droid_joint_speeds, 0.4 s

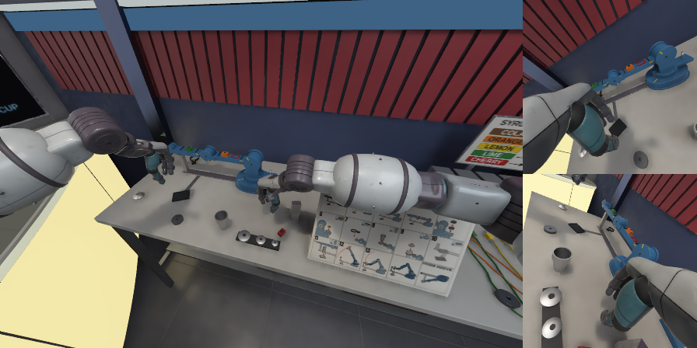R joints 96 41 -90 117 49 -61 49, 643 1 960, 0 -1 -100, 82 58 0, 34, tips 21 31 153, 29 85 155, 6 85 155. L joints 71 73 -46 119 59 -73 43, 658 380 1080, -1 0 -100, -100 -1 1, 30, tips 21 -32 153, 30 -83 155, 5 -83 155. Torso joints 501. Base. Head 3 39. Camera 188 5 1480, 78 4 -63, 5 -100 0

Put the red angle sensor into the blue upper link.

[-0.08, 0.32, -0.13, 0.13, 0.12, 0.37, -0.51, 0.71, 0.000, 0.000, 0.000, 0.000, 0.000, 0.000, 0.000, 0.000, 0.000, 0.00, 0.00, 0.00, 0.00, 0.00, 0.00, 0.00, 0.75, 0.000, 0.000, 0.000, 0.000, 0.000, 0.000, 0.000, 0.000, 0.000, 0.000, 0.000, 0.000, 0.000, 0.00, 0.00]
